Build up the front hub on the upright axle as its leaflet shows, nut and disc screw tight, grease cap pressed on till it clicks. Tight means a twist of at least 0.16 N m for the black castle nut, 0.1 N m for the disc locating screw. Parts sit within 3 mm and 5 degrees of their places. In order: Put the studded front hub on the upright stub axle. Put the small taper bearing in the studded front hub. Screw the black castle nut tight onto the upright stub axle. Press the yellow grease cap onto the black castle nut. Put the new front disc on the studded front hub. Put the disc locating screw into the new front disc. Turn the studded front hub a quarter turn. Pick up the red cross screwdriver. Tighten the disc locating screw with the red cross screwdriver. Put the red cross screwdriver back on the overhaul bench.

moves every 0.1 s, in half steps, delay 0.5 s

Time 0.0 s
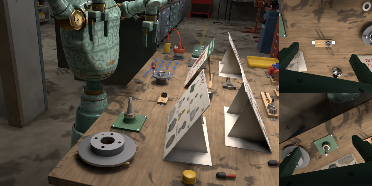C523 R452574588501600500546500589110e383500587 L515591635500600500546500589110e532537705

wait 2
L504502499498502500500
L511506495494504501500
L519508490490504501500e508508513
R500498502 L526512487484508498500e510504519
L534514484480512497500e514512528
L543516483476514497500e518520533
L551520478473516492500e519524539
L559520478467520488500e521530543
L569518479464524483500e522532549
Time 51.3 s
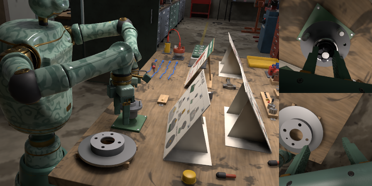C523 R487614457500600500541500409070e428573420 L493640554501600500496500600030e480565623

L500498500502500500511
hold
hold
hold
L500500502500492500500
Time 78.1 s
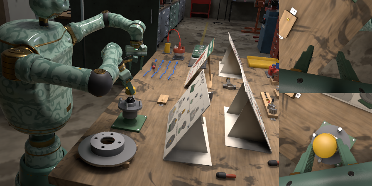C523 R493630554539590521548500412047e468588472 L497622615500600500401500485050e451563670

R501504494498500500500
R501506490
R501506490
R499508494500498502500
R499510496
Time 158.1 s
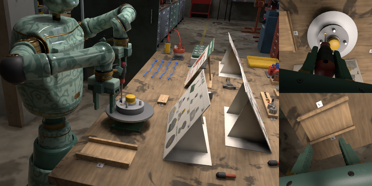C523 R469622487500600500592500460056e406572454 L481606549502600499540500591033e483548622

L502500498500398498500
L502498498500396498500
L502498500500396500500
L504498501500398500500e506516499
L504500501500398498500
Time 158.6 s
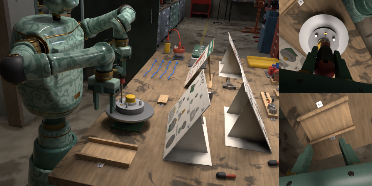C523 R469622487500600500592500460056e406572454 L482606548502600501448500585033e482549620

L502500502500396498500
L501498504500396500500
L501498504500398500500
L501498504500404498500
L500500502500440500500
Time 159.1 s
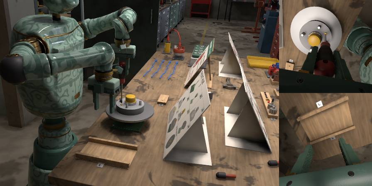C523 R469622487500600500592500460056e406572454 L483606548500600503400500505033e483552619

L500500500500480500500
hold
L498498502
L498498502500500500500
hold
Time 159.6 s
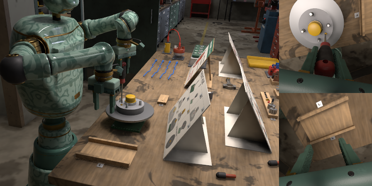C523 R469622487500600500592500460056e406572454 L484606548498600502439500421033e485555620

L498500500
L496504499
L496510499
L498512502500502500500
L500508500500512500500
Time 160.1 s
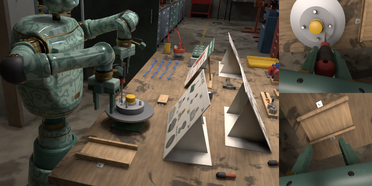C523 R469622487500600500592500460056e406572454 L484606548498600501446500416033e485555620

L500504500500526500500
L498504500500538500500
L498502500500546500500
L498502500500558500500
L498502500500568502500
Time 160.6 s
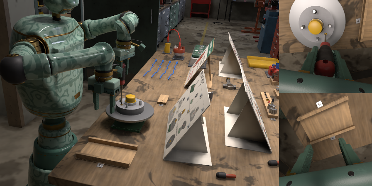C523 R469622487500600500592500460056e406572454 L483607548498600501445500417033e485556620

L498502498500572502500
L496502499500568500500
L496502499500544500500
hold
hold
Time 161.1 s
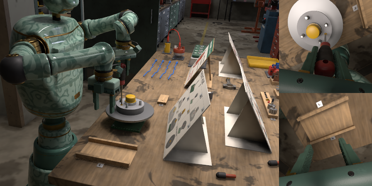C523 R469622487500600500592500460056e406572454 L483608548499600502415500448033e484555619

hold
L500504500500514502500
L498504500500528502500
L498504502500534500500
L498504502498534500500e504506501
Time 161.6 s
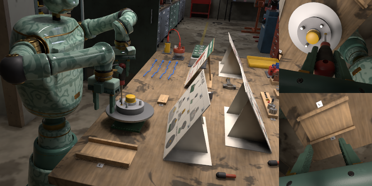C523 R469622487500600500592500460056e406572454 L483608548500600503401500485033e483553619

L498504502500534502500
L498504500500534502500
L498504500500536502500
L498504500500536500500
L498504502500534500500
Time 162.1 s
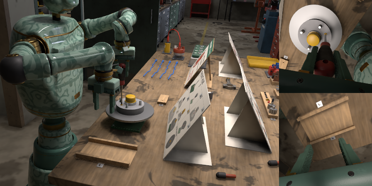C523 R469622487500600500592500460056e406572454 L482608548501600503400500505033e483552618

L498504502500534502500
L498504502500536502500
L498504502500536502500
L498504502500534502500
L498504500500534502500
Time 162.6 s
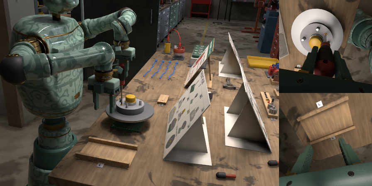C523 R468622487500600500592500460056e406573454 L482608548502600503407500536033e483552619

L498504502500536502500
L498504502500534500500
L498504502500526500500
L500498500500496500500
hold
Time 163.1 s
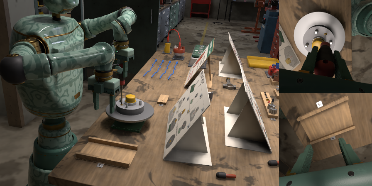C523 R469622487500600500592500460056e406573454 L482608548502600502423500563033e483551619

hold
hold
hold
L500470502
L499442504
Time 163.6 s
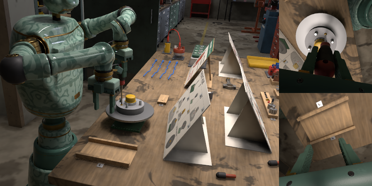C523 R469622487500600500592500460056e406573454 L482608548503600502432500573033e483550619

L502430514500496500500
L506436531500492500500
L513456568500484500500
L521478602500478500500
L523490620502474502500
L522496622502474502500
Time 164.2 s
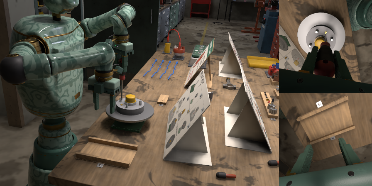C523 R469622487500600500592500460056e406573454 L482600549503600502432500573033e481547620

L523500620502474500500
L524500622502474500500
L524500622502474500500
L522500622502474502500
L523500620496474503500
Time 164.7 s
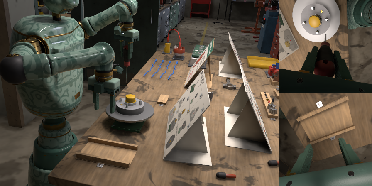C523 R469622487500600500592500460056e406573454 L487592572502600502420501560033e483541640

L523500616487474504500
L521500614475474509500
L522500612462474511500
L522500610454476510500
L524498610450476510500
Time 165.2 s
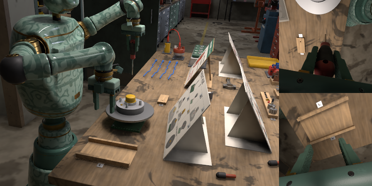C523 R469622487500600500592500460056e406573454 L493592604501600501408500539033e481543671

L524496606449480507500
L523500602449486507500
L517528583449494505500
L512560560449498503500
L508586543447498503500
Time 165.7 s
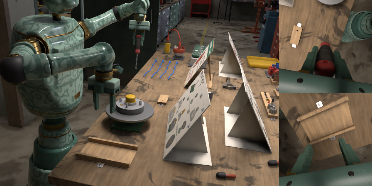C523 R469622487500600500592500460056e406573454 L500592634496595468401501516033e464560705

L508590533451498504500
L504558519469498502500
L501520506
hold
hold
